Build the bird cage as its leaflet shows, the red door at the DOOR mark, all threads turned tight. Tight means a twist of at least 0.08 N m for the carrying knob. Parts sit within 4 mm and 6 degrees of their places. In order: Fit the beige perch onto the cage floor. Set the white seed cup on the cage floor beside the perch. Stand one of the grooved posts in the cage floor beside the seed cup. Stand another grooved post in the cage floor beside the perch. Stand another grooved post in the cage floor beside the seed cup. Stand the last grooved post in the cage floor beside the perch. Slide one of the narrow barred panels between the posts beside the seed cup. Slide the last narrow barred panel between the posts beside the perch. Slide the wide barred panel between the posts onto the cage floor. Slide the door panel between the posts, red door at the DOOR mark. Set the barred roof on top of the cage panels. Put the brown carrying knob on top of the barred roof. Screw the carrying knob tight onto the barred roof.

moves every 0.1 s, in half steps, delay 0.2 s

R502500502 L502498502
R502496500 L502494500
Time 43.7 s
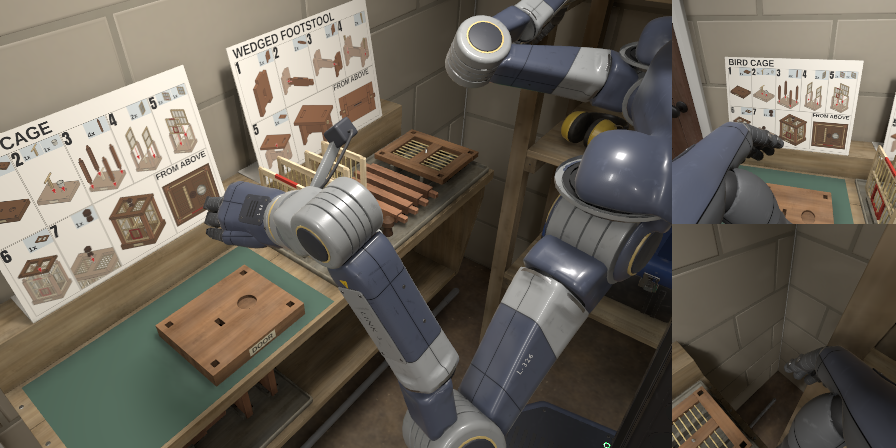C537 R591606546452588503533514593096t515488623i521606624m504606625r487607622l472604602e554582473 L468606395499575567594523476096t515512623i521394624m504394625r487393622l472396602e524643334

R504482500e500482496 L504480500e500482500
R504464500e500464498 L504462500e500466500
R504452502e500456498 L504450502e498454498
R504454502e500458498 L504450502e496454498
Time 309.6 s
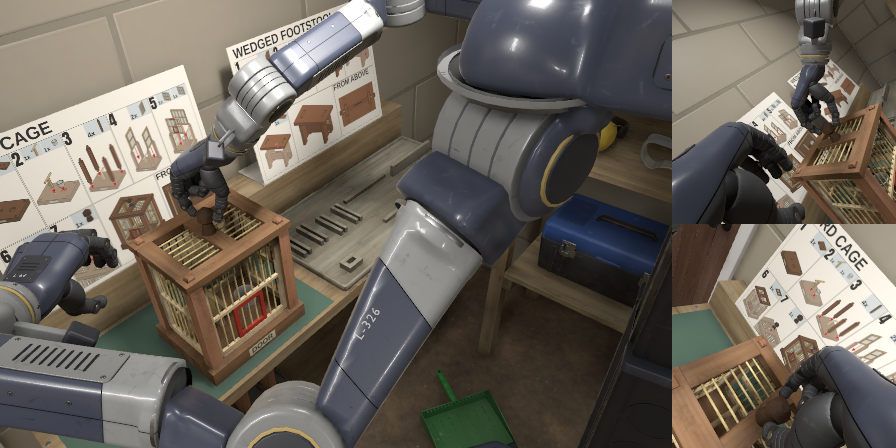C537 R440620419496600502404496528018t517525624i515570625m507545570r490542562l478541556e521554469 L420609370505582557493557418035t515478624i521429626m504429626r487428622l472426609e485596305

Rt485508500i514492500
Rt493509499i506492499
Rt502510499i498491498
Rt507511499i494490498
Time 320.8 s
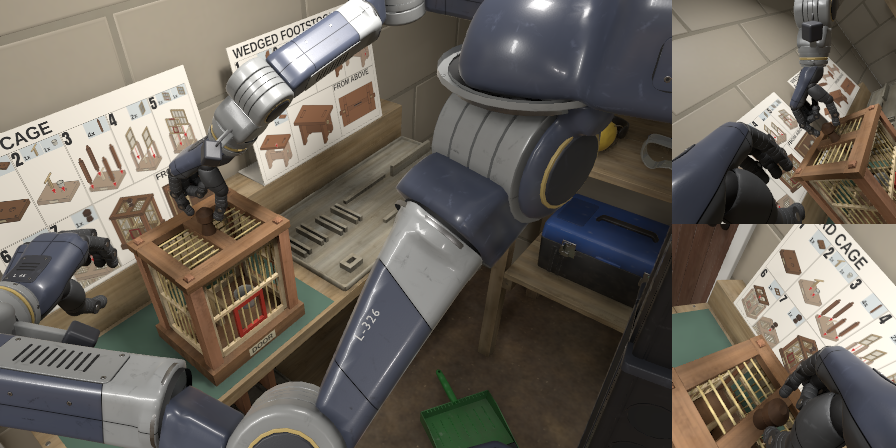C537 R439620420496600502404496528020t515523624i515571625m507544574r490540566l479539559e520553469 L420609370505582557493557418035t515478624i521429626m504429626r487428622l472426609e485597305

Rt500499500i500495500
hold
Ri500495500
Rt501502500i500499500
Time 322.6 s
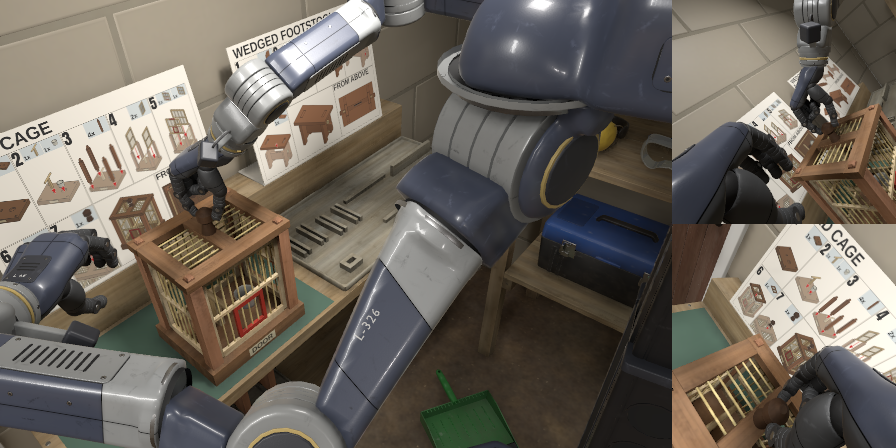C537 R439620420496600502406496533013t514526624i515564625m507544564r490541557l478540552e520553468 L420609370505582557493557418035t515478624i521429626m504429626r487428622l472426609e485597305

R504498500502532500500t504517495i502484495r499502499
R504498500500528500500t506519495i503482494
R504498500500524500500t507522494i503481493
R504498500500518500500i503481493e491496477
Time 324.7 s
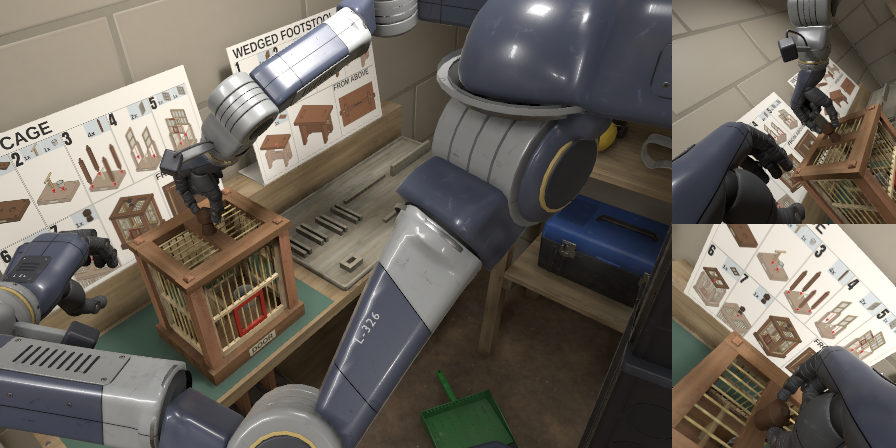C537 R439620420497600504421495561017t511523624i516566625m507545563r490543556l478542551e516554458 L420609370505582557493557418035t515478624i521429626m504429626r487428622l472426609e485597305

Rm499500506r500499504l501499504
Ri500502500m499500506r500499506l501498504
Rt501501500r500499505l501498503
Rm500500502
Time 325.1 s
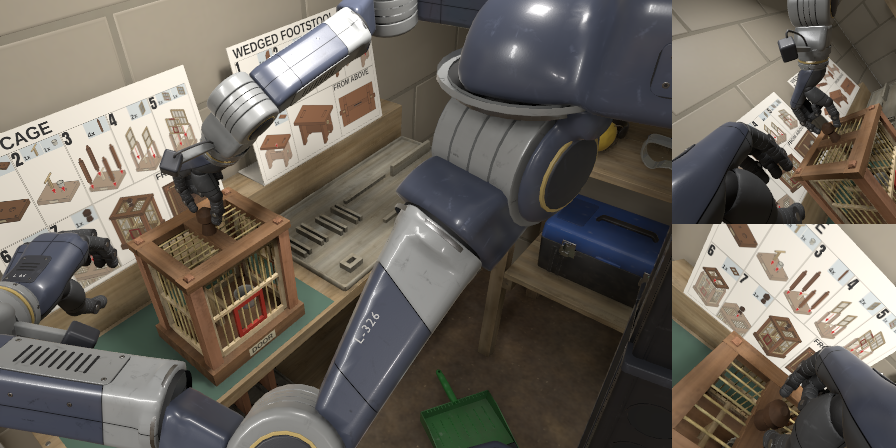C537 R439620420497600504421495562024t514520624i515572625m506544569r490542561l478540555e516554458 L420609370505582557493557418035t515478624i521429626m504429626r487428622l472426609e485597305

Rm500500502l500500502
Rr500500501
Rr500500501
R504494500l500501501
R504480500
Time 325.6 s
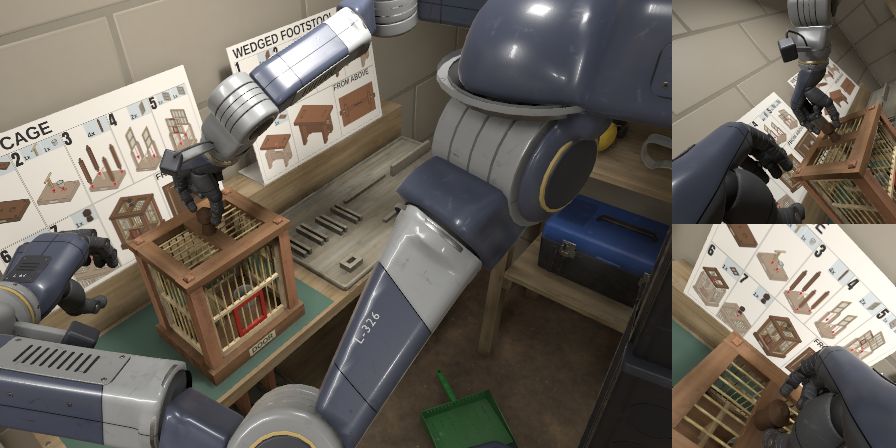C537 R439620420497600504421495562024t515520624i515574625m506544574r490540565l478538558e516554458 L420609370505582557493557418035t515478624i521429626m504429626r487428622l472426609e485597305

R506464503
R516442504502498502500
R534432506503494506500e515456530
R567444512506488515500
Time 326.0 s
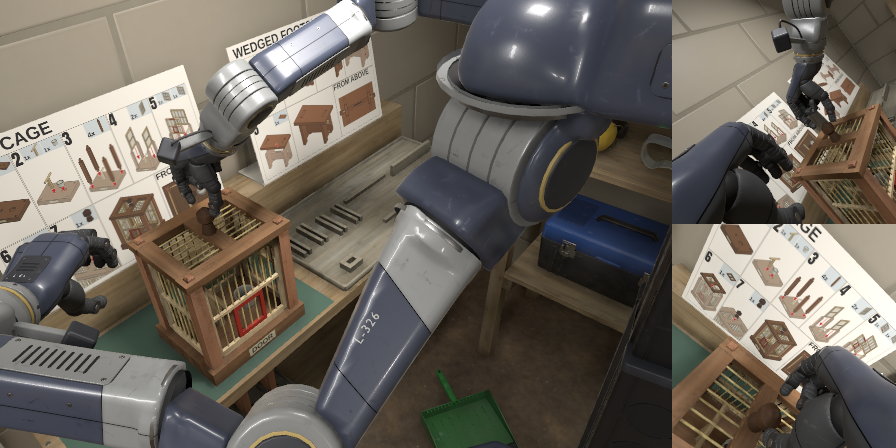C537 R440615420497600504421495561024t515520624i515574625m506544574r490540566l478539559e516552459 L420609370505582557493557418035t515478624i521429626m504429626r487428622l472426609e485597305

R595464515510482519500
R611476519511480523500
R618482520513480526500e545470564
R620484520513478526500e544468552
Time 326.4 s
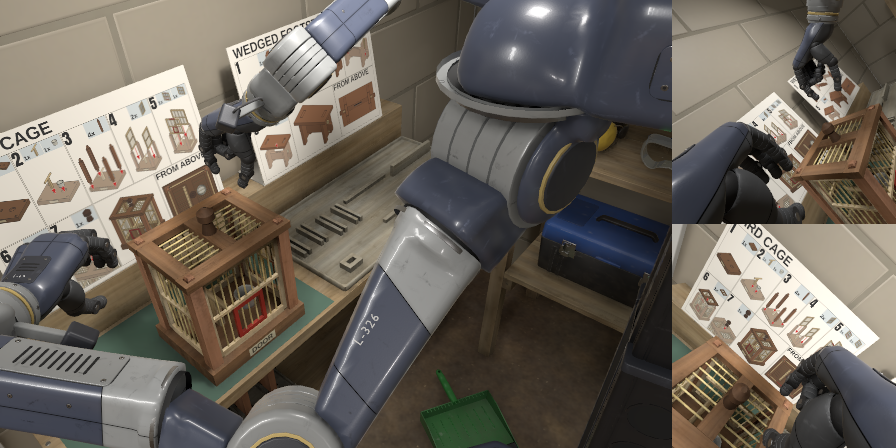C537 R455604423484598509417482552024t515520624i515574625m506544574r490540566l478539559e522543470 L420609370505582557493557418035t515478624i521429626m504429626r487428622l472426609e485597305

R616484520513478526500e541474545
R607486517511480523500e532482532
R593488515510484519500e524486521
R571492512508488515500e513492510
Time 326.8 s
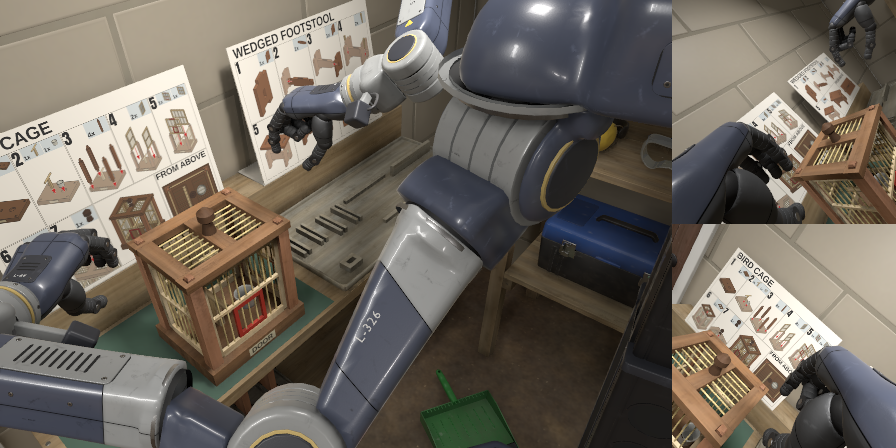C537 R479600427463592514415460535024t515520624i515574625m506544574r490540566l478539559e532536482 L420609370505582557493557418035t515478624i521429626m504429626r487428622l472426609e485597305

R549494510505492511500
R526496505504496504500
R510500501
hold
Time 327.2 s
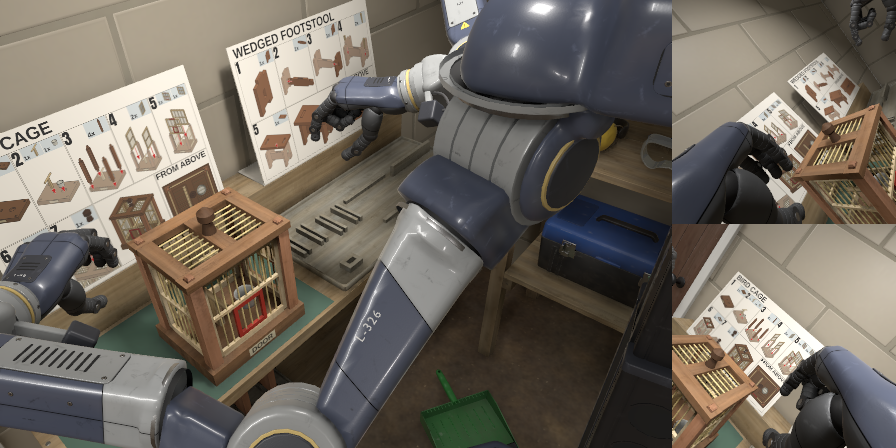C537 R492598429452587515417450526024t515520624i515574625m506544574r490540566l478539559e535534485 L420609370505582557493557418035t515478624i521429626m504429626r487428622l472426609e485597305

hold
hold
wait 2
R504500502
hold
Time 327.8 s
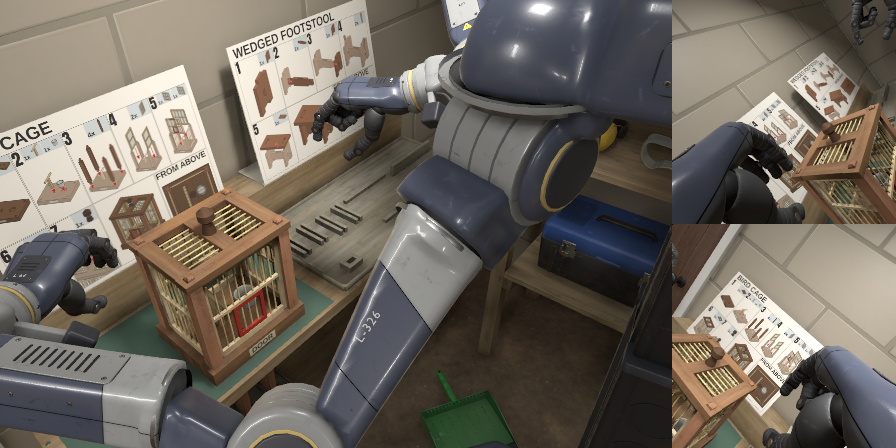C537 R493598429452587515417450526024t515520624i515574625m506544574r490540566l478539559e535534485 L420609370505582557493557418035t515478624i521429626m504429626r487428622l472426609e485597305

hold
hold
hold
hold
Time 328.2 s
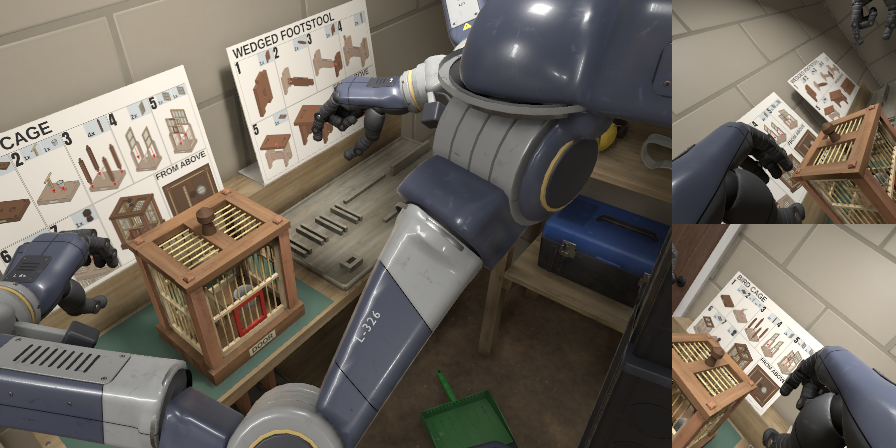C537 R493598430452587515417450526024t515520624i515574625m506544574r490540566l478539559e535534485 L420609370505582557493557418035t515478624i521429626m504429626r487428622l472426609e485597305

hold
hold
hold
hold
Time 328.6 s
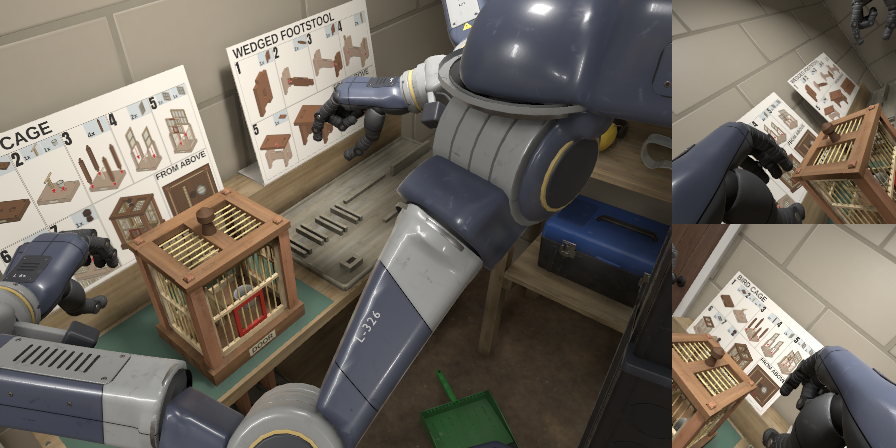C537 R493598430452587515417450526024t515520624i515574625m506544574r490540566l478539559e535534485 L420609370505582557493557418035t515478624i521429626m504429626r487428622l472426609e485597305

done
